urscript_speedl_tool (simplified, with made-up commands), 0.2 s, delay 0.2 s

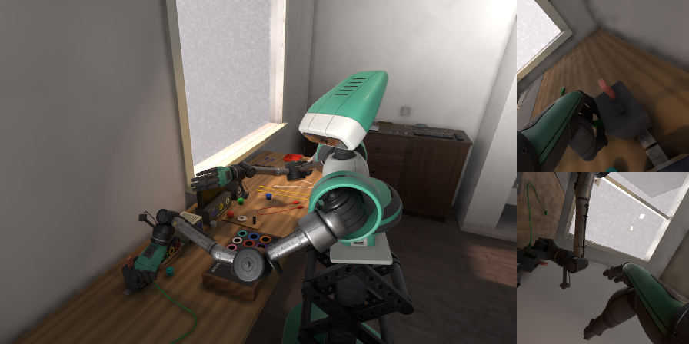R -224 468 916, -97 13 -18, 13 -35 -93, 96, tips 15 -12 123, 21 106 124, 4 106 125, -13 107 122, -28 104 102. L -366 709 703, -5 100 4, 45 -1 89, 0, tips 13 -37 105, 19 -57 108, 6 -45 63, -10 -43 56, -22 -42 51. Base. Camera 746, 0 41 91, 100 0 0

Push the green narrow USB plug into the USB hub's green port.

right: speedl(in_tool([0.000, 0.000, 0.000, 0.00, 0.00, 0.00]), a=5)
right: rq_move(0)
right: set_thumb([0.000, 0.000, 0.000])
right: set_index([0.000, 0.000, 0.000])
right: set_middle([0.000, 0.000, 0.000])
right: set_ring([0.000, 0.000, 0.000])
right: set_little([0.000, 0.000, 0.000])
left: speedl(in_tool([0.000, 0.000, 0.000, 0.00, 0.00, 0.00]), a=5)
left: rq_move(255)
left: set_thumb([0.000, 0.000, 0.007])
left: set_index([0.000, 0.000, 0.000])
left: set_middle([0.000, 0.000, -0.005])
left: set_ring([0.000, 0.000, 0.000])
left: set_little([0.000, 0.000, 0.000])
set_base([0.000, 0.000, 0.00])
